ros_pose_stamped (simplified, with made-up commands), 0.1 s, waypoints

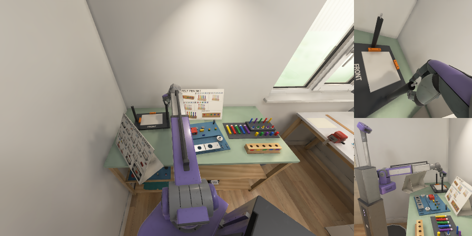R 647 -471 1020, 0 0 -100, 99 -16 0, 2, tips 10 32 122, 19 64 122, 6 35 80, -8 31 74, -18 32 65. Base. Head -49 44. Camera 11 107 1667, 48 -54 -69, -75 -66 0
pose: {position: {x: 0.6470, y: -0.4711, z: 1.0205}, orientation: {x: 0.762, y: 0.647, z: 0.000, w: 0.001}}
gripper: {position: 0.0019}
thumb: {thumb_x: 0.0103, thumb_y: 0.0325, thumb_z: 0.1216}
index: {index_x: 0.0190, index_y: 0.0635, index_z: 0.1219}
middle: {middle_x: 0.0062, middle_y: 0.0351, middle_z: 0.0804}
ring: {ring_x: -0.0077, ring_y: 0.0307, ring_z: 0.0742}
little: {little_x: -0.0176, little_y: 0.0320, little_z: 0.0648}
base: {forward: 0.0000, left: 0.0000, turn_left: 0.000}
head: {pan: -0.847, tilt: 0.759}

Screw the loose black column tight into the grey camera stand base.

pose: {position: {x: 0.6467, y: -0.4708, z: 1.0214}, orientation: {x: 0.765, y: 0.644, z: -0.001, w: 0.001}}
gripper: {position: 0.0000}
thumb: {thumb_x: 0.0194, thumb_y: 0.0479, thumb_z: 0.1158}
index: {index_x: 0.0184, index_y: 0.0502, index_z: 0.1179}
ring: {ring_x: -0.0077, ring_y: 0.0299, ring_z: 0.0734}
little: {little_x: -0.0175, little_y: 0.0321, little_z: 0.0641}
base: {forward: 0.0005, left: 0.0004, turn_left: 0.000}
